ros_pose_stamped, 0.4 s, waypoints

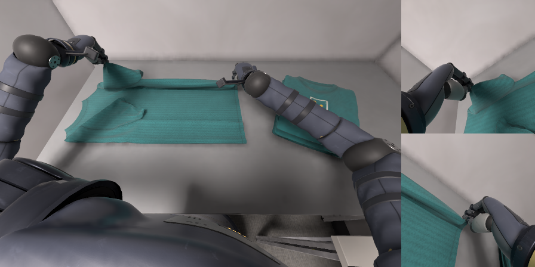R 665 33 69, 40 12 -91, 87 26 42, 0, tips 16 55 118, 23 58 126, 3 57 125, -12 51 122, -27 53 109. L 505 509 168, 41 12 -90, -87 -26 -43, 0, tips 14 -51 120, 22 -55 126, 4 -51 124, -13 -47 122, -27 -49 109. Base. Head 17 57. Camera 117 21 491, 52 16 -84, 29 -96 0
right_pose: {position: {x: 0.6652, y: 0.0331, z: 0.0692}, orientation: {x: 0.581, y: 0.785, z: 0.172, w: 0.130}}
right_gripper: {position: 0.0000}
right_thumb: {thumb_x: 0.0160, thumb_y: 0.0550, thumb_z: 0.1184}
right_index: {index_x: 0.0234, index_y: 0.0580, index_z: 0.1260}
right_middle: {middle_x: 0.0031, middle_y: 0.0570, middle_z: 0.1253}
right_ring: {ring_x: -0.0120, ring_y: 0.0510, ring_z: 0.1216}
right_little: {little_x: -0.0275, little_y: 0.0532, little_z: 0.1094}
left_pose: {position: {x: 0.5053, y: 0.5089, z: 0.1685}, orientation: {x: -0.784, y: 0.581, z: -0.130, w: 0.175}}
left_gripper: {position: 0.0000}
left_thumb: {thumb_x: 0.0139, thumb_y: -0.0505, thumb_z: 0.1200}
left_index: {index_x: 0.0215, index_y: -0.0546, index_z: 0.1262}
left_middle: {middle_x: 0.0042, middle_y: -0.0513, middle_z: 0.1239}
left_ring: {ring_x: -0.0125, ring_y: -0.0470, ring_z: 0.1218}
left_little: {little_x: -0.0271, little_y: -0.0495, little_z: 0.1093}
base: {forward: 0.0000, left: 0.0000, turn_left: 0.000}
head: {pan: 0.299, tilt: 1.001}

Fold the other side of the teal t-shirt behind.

right_pose: {position: {x: 0.6551, y: 0.0302, z: 0.0668}, orientation: {x: 0.582, y: 0.778, z: 0.188, w: 0.142}}
right_thumb: {thumb_x: 0.0203, thumb_y: 0.0756, thumb_z: 0.1045}
right_index: {index_x: 0.0200, index_y: 0.0366, index_z: 0.1164}
right_middle: {middle_x: 0.0050, middle_y: 0.0458, middle_z: 0.1200}
right_ring: {ring_x: -0.0120, ring_y: 0.0509, ring_z: 0.1216}
right_little: {little_x: -0.0274, little_y: 0.0532, little_z: 0.1094}
left_pose: {position: {x: 0.4726, y: 0.5002, z: 0.1613}, orientation: {x: -0.780, y: 0.581, z: -0.139, w: 0.189}}
left_thumb: {thumb_x: 0.0196, thumb_y: -0.0755, thumb_z: 0.1040}
left_index: {index_x: 0.0193, index_y: -0.0307, index_z: 0.1145}
left_middle: {middle_x: 0.0042, middle_y: -0.0437, middle_z: 0.1196}
left_little: {little_x: -0.0279, little_y: -0.0503, little_z: 0.1093}
base: {forward: 0.0001, left: 0.0000, turn_left: 0.000}
head: {pan: 0.296, tilt: 1.001}
